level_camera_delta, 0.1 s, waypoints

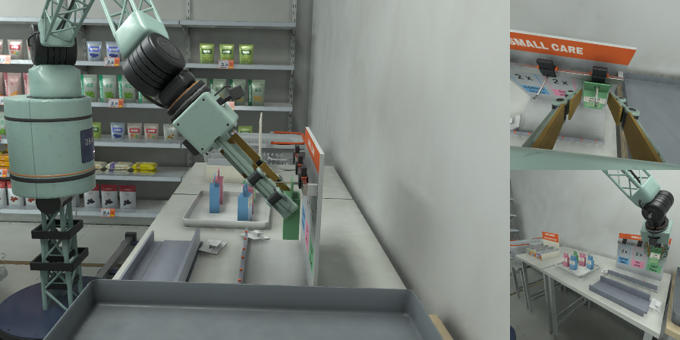R 57 254 876, 70 71 -2, -3 0 -100, 68. Base. Camera 458, 0 22 97, 100 -2 0

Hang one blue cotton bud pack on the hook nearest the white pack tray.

R466496506500500500500
